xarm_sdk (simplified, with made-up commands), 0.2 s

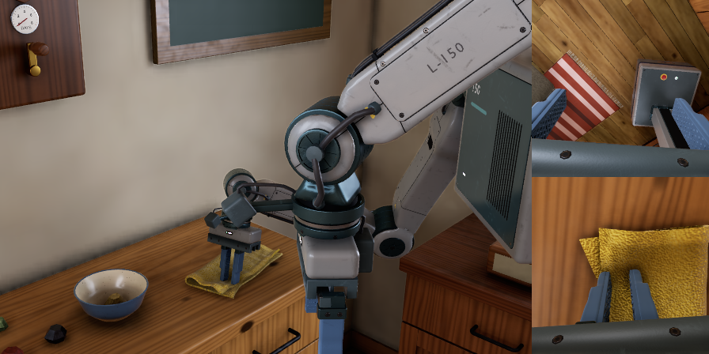R 558 -326 22, 11 17 -98, 85 -53 0, 18. L 451 379 351, 0 0 -100, 0 -100 0, 110. Camera 533 936 730, -4 -94 -35, -100 4 1
right.set_servo_cartesian([557.7, -325.6, 21.8, 179.9, -11.8, 57.8])
right.set_gripper_position(142)
left.set_servo_cartesian([450.6, 378.8, 351.2, -180.0, 0.1, 0.0])
left.set_gripper_position(850)

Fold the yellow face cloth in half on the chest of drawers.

right.set_servo_cartesian([557.2, -325.4, 21.6, 179.9, -11.8, 57.8])
right.set_gripper_position(126)
left.set_servo_cartesian([450.5, 378.4, 351.4, -180.0, 0.0, 0.0])
